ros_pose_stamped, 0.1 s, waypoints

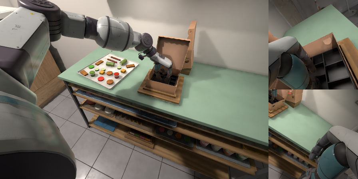R 522 -250 292, 1 0 -100, 93 38 1, 22, tips 21 36 153, 30 80 154, 6 79 154. L 776 342 60, 4 -12 -99, -54 83 -13, 5, tips 21 -39 153, 24 -76 155, 9 -53 92. Base. Head 44 44. Camera 217 57 539, 52 50 -69, 69 -72 0
right_pose: {position: {x: 0.5221, y: -0.2496, z: 0.2917}, orientation: {x: 0.559, y: 0.829, z: 0.002, w: 0.002}}
right_gripper: {position: 0.0223}
right_thumb: {thumb_x: 0.0213, thumb_y: 0.0364, thumb_z: 0.1530}
right_index: {index_x: 0.0302, index_y: 0.0795, index_z: 0.1544}
right_middle: {middle_x: 0.0063, middle_y: 0.0788, middle_z: 0.1543}
left_pose: {position: {x: 0.7759, y: 0.3418, z: 0.0597}, orientation: {x: -0.283, y: 0.957, z: -0.065, w: 0.002}}
left_gripper: {position: 0.0052}
left_thumb: {thumb_x: 0.0212, thumb_y: -0.0393, thumb_z: 0.1534}
left_index: {index_x: 0.0236, index_y: -0.0763, index_z: 0.1548}
left_middle: {middle_x: 0.0087, middle_y: -0.0534, middle_z: 0.0919}
base: {forward: 0.0000, left: 0.0000, turn_left: 0.000}
head: {pan: 0.767, tilt: 0.767}

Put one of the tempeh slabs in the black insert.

right_pose: {position: {x: 0.5225, y: -0.2492, z: 0.2921}, orientation: {x: 0.559, y: 0.829, z: 0.002, w: 0.002}}
right_thumb: {thumb_x: 0.0214, thumb_y: 0.0365, thumb_z: 0.1530}
right_middle: {middle_x: 0.0063, middle_y: 0.0789, middle_z: 0.1542}
left_pose: {position: {x: 0.7750, y: 0.3488, z: 0.1274}, orientation: {x: -0.283, y: 0.957, z: -0.065, w: 0.002}}
left_gripper: {position: 0.0050}
left_thumb: {thumb_x: 0.0212, thumb_y: -0.0403, thumb_z: 0.1534}
left_index: {index_x: 0.0236, index_y: -0.0771, index_z: 0.1539}
left_middle: {middle_x: 0.0086, middle_y: -0.0534, middle_z: 0.0912}
base: {forward: -0.0005, left: 0.0003, turn_left: 0.000}
head: {pan: 0.761, tilt: 0.754}
